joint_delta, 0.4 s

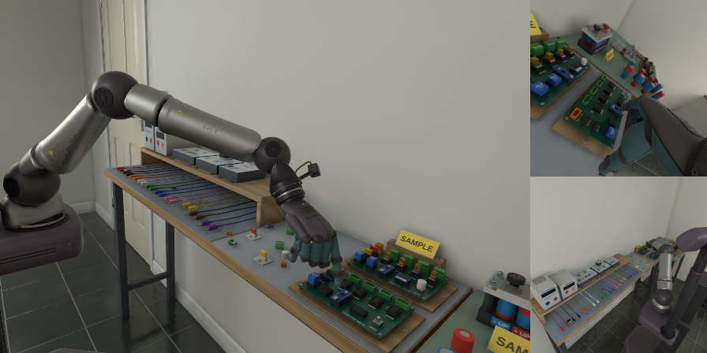R joints 58 50 7 57 -39 46 57, 432 -611 54, 2 -4 -100, -1 -100 4, 71, tips 15 -11 123, 15 105 124, 7 43 74, -10 40 66, -21 39 59. Torso joints 536. Base. Camera -25 -961 375, 65 72 -24, 75 -66 6

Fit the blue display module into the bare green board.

R494454502559499486501477t500515500i500483498m500500500r500500499l500500500 B500500500
